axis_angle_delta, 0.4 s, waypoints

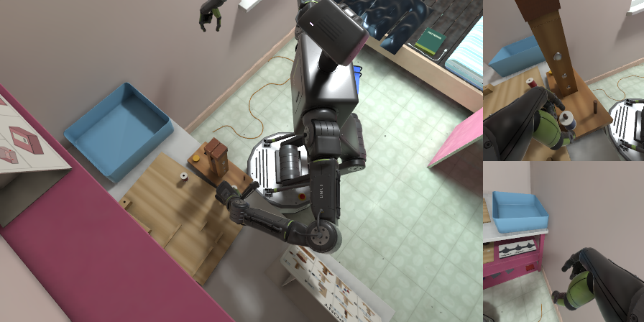R 438 -399 206, -3 35 -94, 100 3 -2, 27, tips 15 18 125, 15 76 125, 6 44 74, -10 40 66, -21 39 60. L 331 309 59, -22 -25 -94, -77 64 1, 28, tips 15 -17 124, 15 -77 125, 6 -44 73, -10 -40 63, -21 -39 57. Base. Camera 304 646 1261, -1 -36 -93, -100 0 1

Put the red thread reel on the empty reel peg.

right position: 0.0 0.0 0.0; gripper: 2.7; thumb: 0.0 -0.1 0.0; index: 0.0 0.0 0.0; middle: 0.0 0.0 0.0; ring: 0.0 0.0 -0.1; little: 0.0 0.0 0.0
left position: 0.0 0.0 1.2; gripper: 2.8; thumb: 0.0 0.0 0.0; index: 0.0 0.0 0.0; middle: 0.0 0.0 0.1; ring: 0.0 0.0 0.3; little: 0.0 0.0 0.2
base: 0.0 0.0 0.0
